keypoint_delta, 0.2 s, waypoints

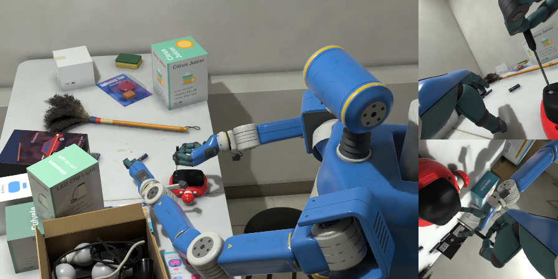R -102 1216 1544, -87 18 47, -47 3 -88, 0, tips 18 36 107, 19 54 108, 7 44 65. L -211 1313 1537, -14 76 64, 60 58 -55, 85, tips 15 3 124, 21 -97 125, 4 -97 125. Base. Camera 1363, 0 60 80, 100 0 0

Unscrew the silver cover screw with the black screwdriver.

R489500483528500536517500533t500503499i501495496m500500500 L499500499499497504503503498t500500500i500500500m500500500 B500500500
